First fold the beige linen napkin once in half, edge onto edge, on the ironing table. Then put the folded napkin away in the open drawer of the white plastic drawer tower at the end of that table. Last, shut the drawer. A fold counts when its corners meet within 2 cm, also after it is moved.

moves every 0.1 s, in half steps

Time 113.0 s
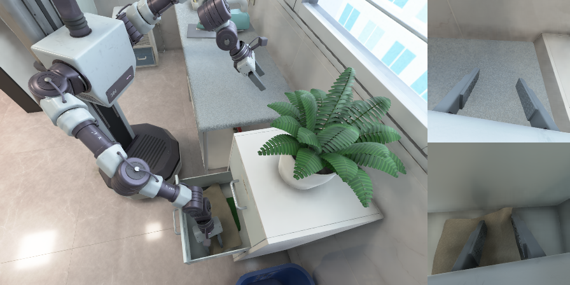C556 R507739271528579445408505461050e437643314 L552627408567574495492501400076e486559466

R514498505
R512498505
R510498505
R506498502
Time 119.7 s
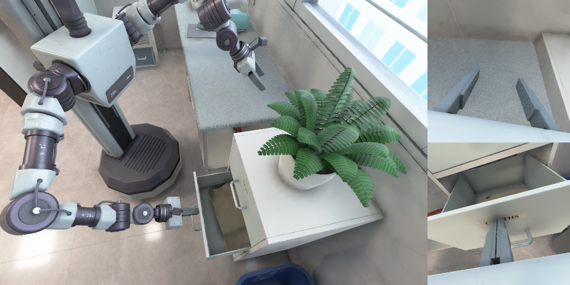C556 R494707304587547517519500402000e389628283 L552627408567574495492501400076e486560466

R597496520
R597496518
R597496518
R593496518
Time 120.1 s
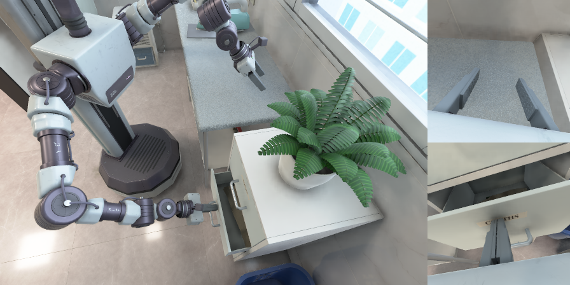C556 R513707308586547517519500402000e404631287 L552627407567574495492501400076e486560466

R585496517
R567496513e562510531
R551496510e546506526
R538496507e538506523
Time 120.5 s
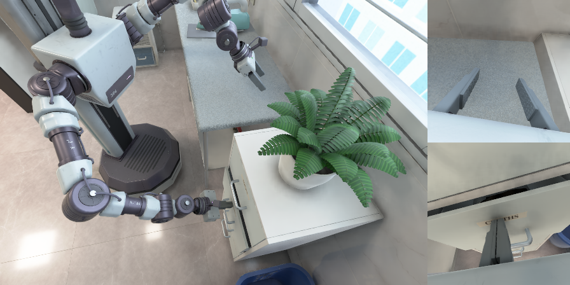C556 R527707311586547517519500402000e416633293 L552628407567574495492501400076e486560466

R530496506
R522496504
R516498503
hold
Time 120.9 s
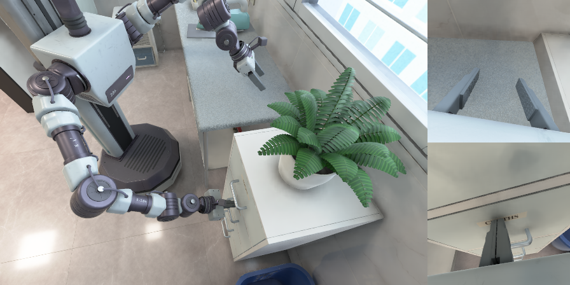C556 R531707311586547517519500402000e419634295 L552627407567574495491501400076e487559466

hold
hold
R496498498 L502500502
R480496496500500500509
